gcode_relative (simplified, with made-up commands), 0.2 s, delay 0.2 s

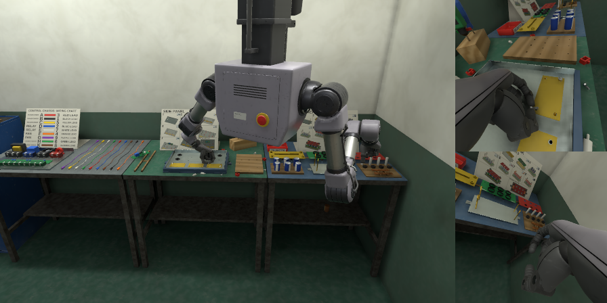R 461 -310 1007, 0 0 -100, 100 0 0, 11, tips 15 28 108, 22 65 109, 5 43 74, -11 40 66, -27 38 59. L 373 546 803, -25 -32 -91, -92 38 12, 0, tips 15 -37 108, 22 -56 110, 5 -44 70, -11 -40 62, -27 -38 56. Base. Camera -905 -463 1599, 76 51 -40, 56 -83 -1

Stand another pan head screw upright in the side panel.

T1 G91 G1 X0.0 Y0.0 Z0.0 A0.0 B0.0 C0.0 S10.7
T2 G91 G1 X-0.5 Y0.6 Z7.8
